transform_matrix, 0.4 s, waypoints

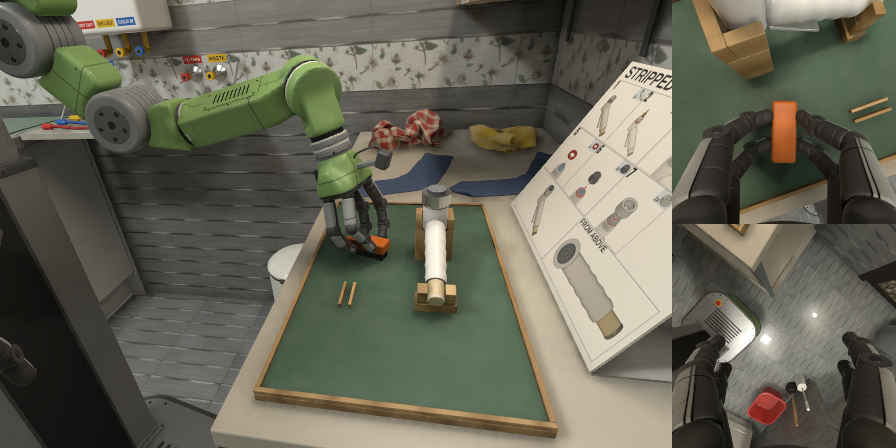R 404 -212 137, 11 6 -99, 76 -65 5, 126, tips 18 -74 147, 18 74 147, -18 74 147, -18 -74 147. L 498 268 38, 34 -5 -94, -16 -99 0, 22, tips 18 19 146, 18 -19 146, -18 -19 146, -18 19 145. Base. Camera 686 -239 360, -38 80 -47, 92 39 -7
right matrix: 0.638 0.762 0.111 0.404 0.761 -0.646 0.061 -0.212 0.118 0.045 -0.992 0.137; gripper: 0.126; thumb: 0.018 -0.074 0.147; index: 0.018 0.074 0.147; middle: -0.018 0.074 0.147; ring: -0.018 -0.074 0.147
left matrix: 0.929 -0.156 0.336 0.498 -0.147 -0.988 -0.053 0.268 0.340 0.000 -0.941 0.038; gripper: 0.022; thumb: 0.018 0.019 0.146; index: 0.018 -0.019 0.146; middle: -0.018 -0.019 0.146; ring: -0.018 0.019 0.145
base: 0.000 0.000 0.000

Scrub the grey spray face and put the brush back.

right matrix: 0.638 0.762 0.111 0.404 0.761 -0.646 0.062 -0.212 0.119 0.045 -0.992 0.137
left matrix: 0.929 -0.156 0.335 0.499 -0.147 -0.988 -0.052 0.269 0.339 -0.001 -0.941 0.038; gripper: 0.029; thumb: 0.019 0.022 0.146; index: 0.018 -0.023 0.146; middle: -0.018 -0.022 0.146; ring: -0.018 0.023 0.146
